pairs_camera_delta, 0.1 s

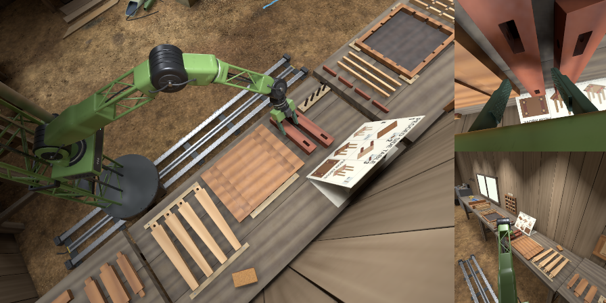R 312 -118 1194, 45 67 59, 75 -65 16, 76. Base. Camera 1157, -13 -37 -92

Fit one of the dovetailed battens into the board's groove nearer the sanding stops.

position x=+9 y=+13 z=+12 rotation rx=+0.0 ry=+0.0 rz=-0.2 | base forward=+0 left=+0 turn_left=+0.0
